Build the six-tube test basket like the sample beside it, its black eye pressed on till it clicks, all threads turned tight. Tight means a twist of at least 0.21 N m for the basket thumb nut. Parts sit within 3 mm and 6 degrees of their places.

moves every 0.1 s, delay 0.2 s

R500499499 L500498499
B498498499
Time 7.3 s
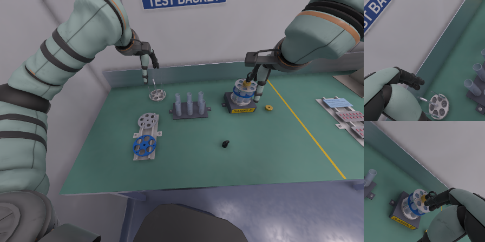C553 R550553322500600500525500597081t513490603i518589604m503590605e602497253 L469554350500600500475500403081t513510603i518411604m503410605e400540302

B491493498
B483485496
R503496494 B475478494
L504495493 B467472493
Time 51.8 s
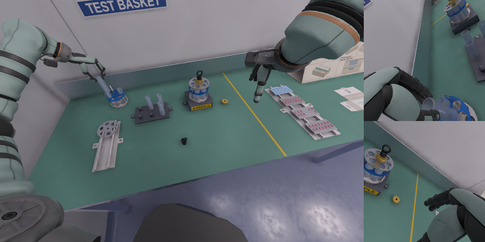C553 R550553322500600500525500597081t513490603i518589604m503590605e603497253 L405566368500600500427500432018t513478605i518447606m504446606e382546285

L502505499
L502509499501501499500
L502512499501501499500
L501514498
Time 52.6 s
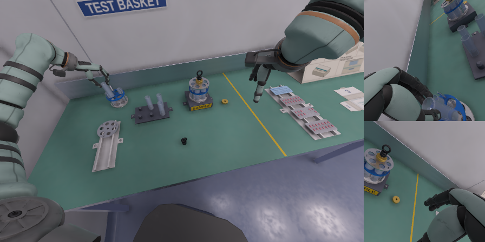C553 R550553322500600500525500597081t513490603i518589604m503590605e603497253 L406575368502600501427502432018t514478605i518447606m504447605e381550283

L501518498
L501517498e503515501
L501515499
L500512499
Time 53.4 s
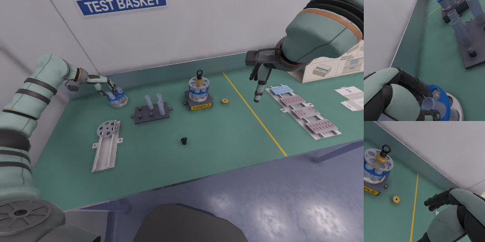C553 R550553321500600500525500597081t513490603i518589604m503590605e603496252 L406589368502600501427502432018t513478605i518447606m503447605e381559281

hold
L500495499
L500488499
L501483499
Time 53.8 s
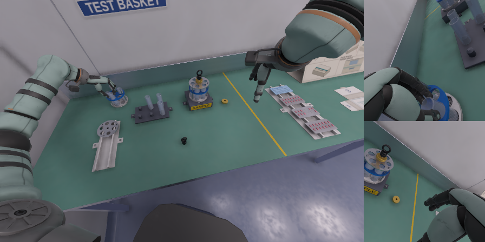C553 R550553322500600500525500597081t513490603i518589604m503590605e603497253 L406589368502600502427502432018t513478605i518448605m503447605e381559282

L501480498
L501479498
L500480498
L501480498
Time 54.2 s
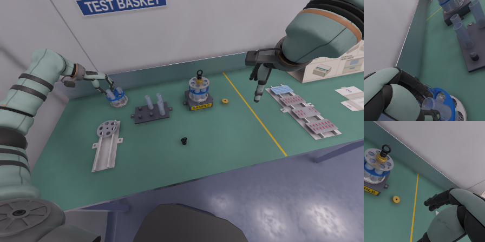C553 R550553321500600500525500597081t513490603i518589604m503590605e603496252 L406583368502600501427502432018t513478605i518447605m503446605e381556282

L501479498
L501477499
L500476499
L501478498
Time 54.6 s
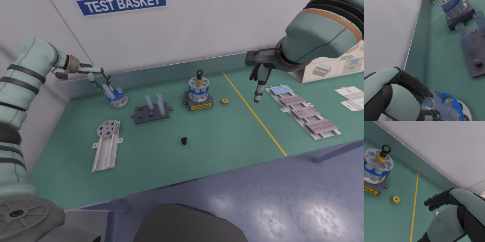C553 R550553321500600500525500597081t513490603i518589604m503590605e603496252 L406575367502600501427502432018t513478605i518447605m503446605e381551283

L501483498
L500491498
hold
L501498499
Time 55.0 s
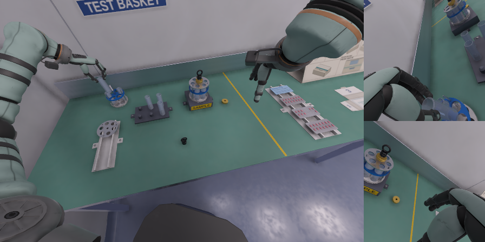C553 R550553321500600500525500597081t513490603i518589604m503590605e603496252 L406567368502600501427502432018t513478605i518447605m503446605e382547284

hold
hold
L501502498
L501506498499500501500
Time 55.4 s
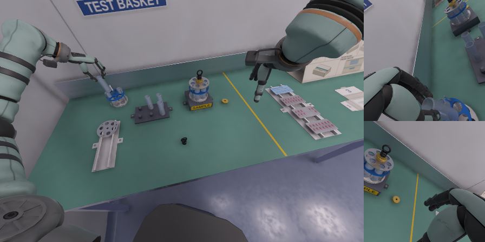C553 R550553321500600500525500597081t513490603i518589604m503590605e603496252 L406566368502600501427502432018t513478605i518447605m503446605e382547285

L501510499
L501512499499500501500
L501514499
L501515498
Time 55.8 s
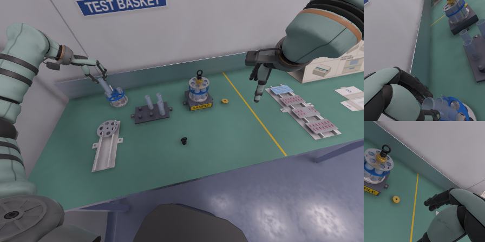C553 R550553321500600500525500597081t513490603i518589604m503590605e603496252 L406569368501600500427501432018t513478605i518447605m503446605e382548285

L500516498
L500516498
L501517498
L501518498
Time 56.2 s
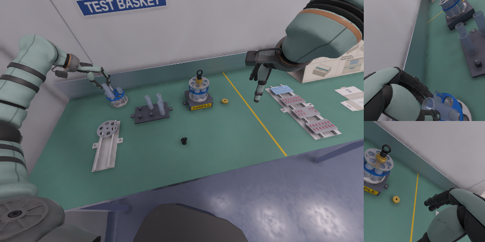C553 R550553321500600500525500597081t513490603i518589604m503590605e603496252 L406577368500600499427500432018t513478605i518447605m503446605e382552284

L500517499t502487497
L500515499
L501511498
L501508498
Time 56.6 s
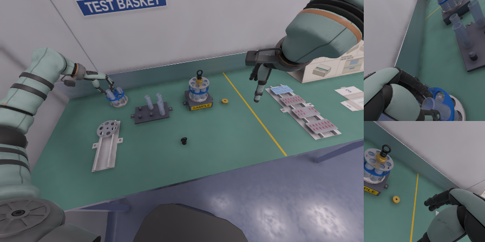C553 R550553321500600500525500597081t513490603i518589604m503590605e603496252 L406585368500600499427500432018t513478605i518447605m503446605e382556283

hold
hold
hold
Lt501494498i499504499m500502499
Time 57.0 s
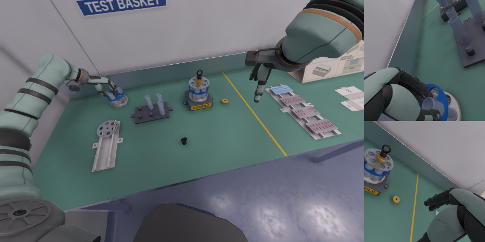C553 R550553321500600500525500597081t513490603i518589604m503590605e603496252 L406590368500600500427500432018t513477605i518447605m503446605e382558282

Lt499500500i500501500m500501500
Lt500501500i500499500m500499500
Lt500501500i500498500m500498500
Lt500501500i500498500m500497500
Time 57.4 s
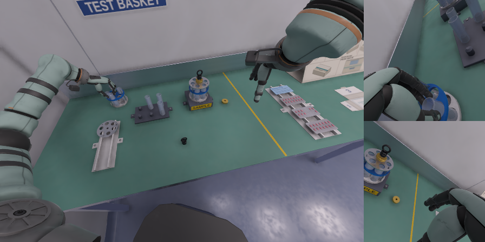C553 R550553321500600500525500597081t513490603i518589604m503590605e603496252 L406590368500600500427500432020t513479605i518447606m503446606e382558282

Lt500502500i500497500m500497500
Lt500504500i500495500m500495500
Lt500502500
hold
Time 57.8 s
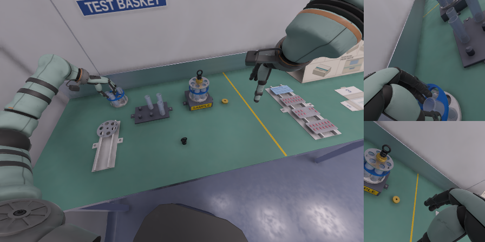C553 R550553321500600500525500597081t513490603i518589604m503590605e603496252 L406590368500600500427500432025t513481605i518444606m503443606e382558282

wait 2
Lt500499500
L501495499
L501490499
L501482498
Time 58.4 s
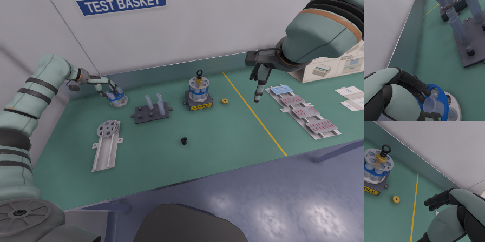C553 R550553321500600500525500597081t513490603i518589604m503590605e603496252 L406589368500600500427500432030t513482605i518440606m503439606e382558282

L501475498
L506471498
L517470497500501500500
L530478495500503500500
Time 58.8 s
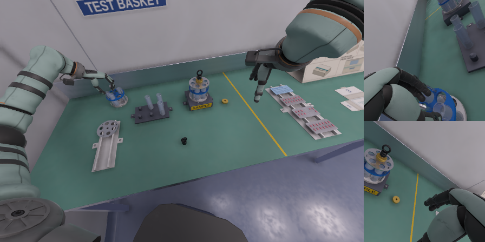C553 R550553321500600500525500597081t513490603i518589604m503590605e603496252 L406581368500600500427500432029t513481605i518440606m503439606e381555283

L542490494501504500500
L548499494501504500500
L550503494500504500500
L550504494500505500500
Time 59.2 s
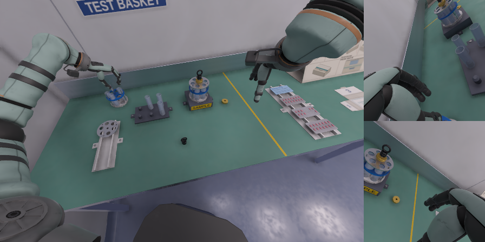C553 R550553321500600500525500597081t513490603i518589604m503590605e603496253 L421575366500600500424500435029t513481605i518440606m503439606e382552285

L550504494500505499500
L550504494500504499500
L550504494500504500500
L548503494500505500500
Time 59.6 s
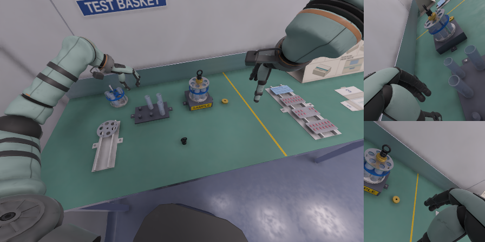C553 R550553321500600500525500597081t513490603i518589604m503590605e603496252 L442577364500600500420500441029t513481605i518440606m503439606e388555290

L544503494500505499500
L535504495501503499500
L522505496501502499500
L511504497
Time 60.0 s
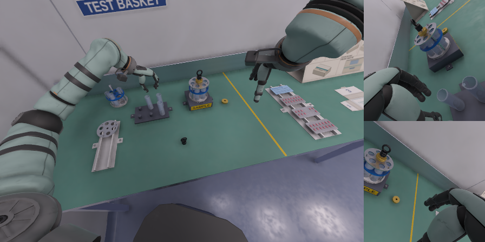C553 R550553321500600500525500597081t513490603i518589604m503590605e602496252 L462580362499600500416499446029t513481605i518440606m503439606e396558297

hold
L500499499
hold
hold
hold
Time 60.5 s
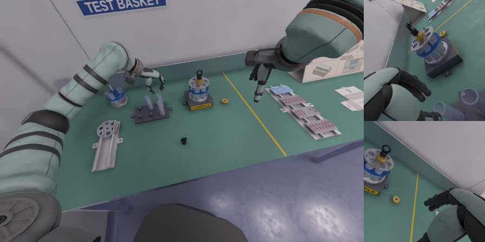C553 R550553321500600500525500597081t513490603i518589604m503590605e602496252 L467581361500600500415500447029t513481605i518440606m503439606e399560299

hold
L500499499
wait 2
L500498499
hold
L500499499t500502500i500498500m500499500
L500503499t500503500i500497500m500497500
L501508498
L502510498
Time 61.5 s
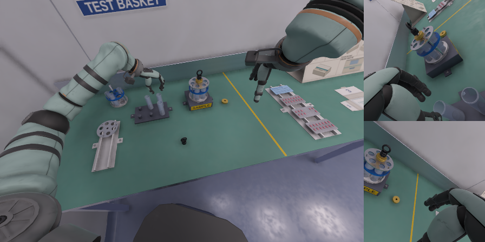C553 R550553321500600500525500597081t513490603i518589604m503590605e602496252 L466582361500600500415500447030t513482605i518440606m503439606e399560299

L501509499e505510500
L500508499
L501507498
L501503498
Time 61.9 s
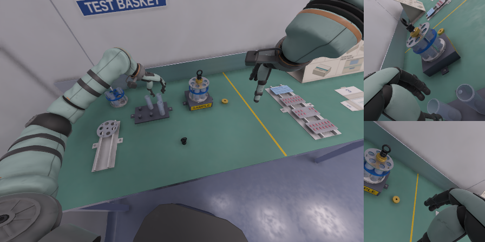C553 R550553321500600500525500597081t513490603i518589604m503590605e602496252 L467586361500600500415500447035t513484605i518437606m503436606e399563298

hold
hold
Lt500495500i500505500m500504500
Lt500493500i500507500m500506500
Li500507500m500506500
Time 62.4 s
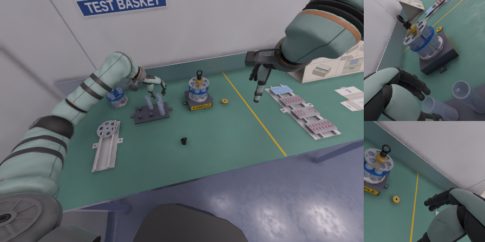C553 R550553321500600500525500597081t513490603i518589604m503590605e602496252 L467589361500600500415500447035t513484605i518437606m503436606e400565298

Lt500494500i500507500m500506500
Lt500495500i500507500m500506500
Lt500500499i500502499m500506499
Lt500497499i499503499m500502499
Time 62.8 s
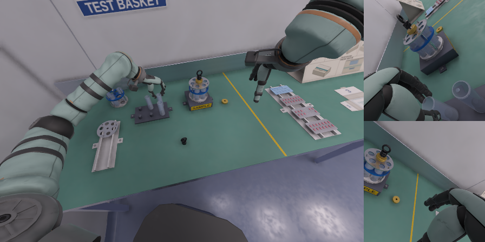C553 R550553321500600500525500597081t513490603i518589604m503590605e602496252 L467589361500600500415500447022t513478605i518444606m503443606e400565298

Lt500492498i499506498
Lt501487497i499509498m500501499
Lt501485496i500510497m500503499
hold
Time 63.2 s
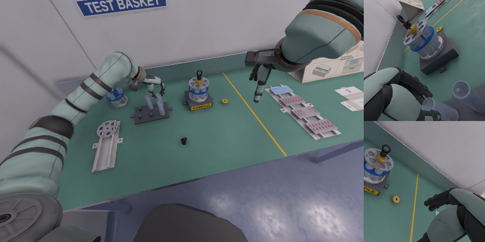C553 R550553321500600500525500597081t513490603i518589604m503590605e602496252 L467589361500600500415500447020t513478605i518446606m503446605e400565298

hold
Lm501504499
hold
L500497499
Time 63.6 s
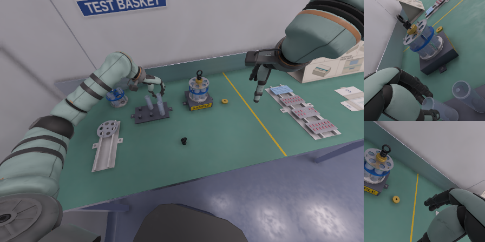C553 R550553321500600500525500597081t513490603i518589604m503590605e602496252 L467589361500600500415500447018t512477605i519447606m503446605e399565298

L500491499
L500483499
L500475499
L497469500
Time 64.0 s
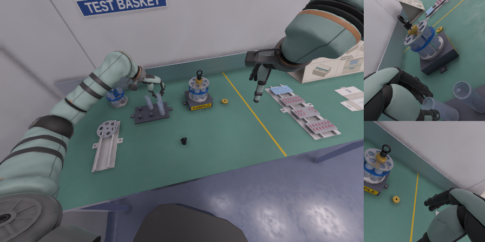C553 R550553321500600500525500597081t513490603i518589604m503590605e602496252 L467588361500600500415500447018t512477605i519447606m504446606e399564298

L487463503500499500500
L477460507500497500500
L465467511500496500500
L456478513500495501500
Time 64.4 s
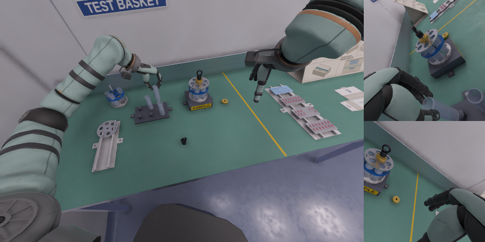C553 R550553321500600500525500597081t513490603i518589604m503590605e602496252 L464575362500600500415500447018t512477605i519447606m504446606e398556299

L452488515500495500500
L451494516500495500500
L451496516500495501500
L451496516500494501500t503487497m500504498
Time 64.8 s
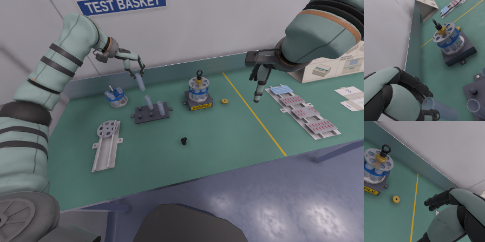C553 R550553321500600500525500597081t513490603i518589604m503590605e603496253 L446565369500600500419500441018t512477605i519447606m504446606e394549297

L452497516500494501500
L451497516501495501500
L454497514501495501500
L459498513501495501500
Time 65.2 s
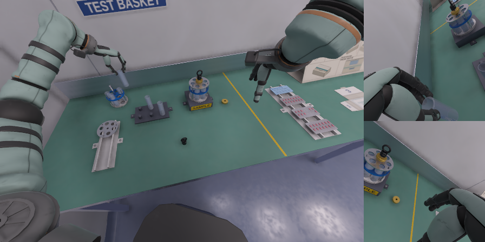C553 R550553321500600500525500597081t513490603i518589604m503590605e603496252 L424564376500600499424500434018t514477605i519447606m504446605e393546296

L473502509
L487506504500498501500
L495504500
hold
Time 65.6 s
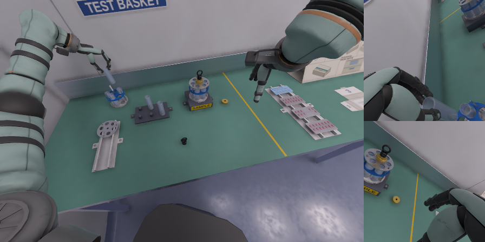C553 R550553321500600500525500597081t513490603i518589604m503590605e603496252 L407565382501600500428501430018t514477605i519447606m504447605e396543299

Lt500487496m500503499
hold
hold
hold
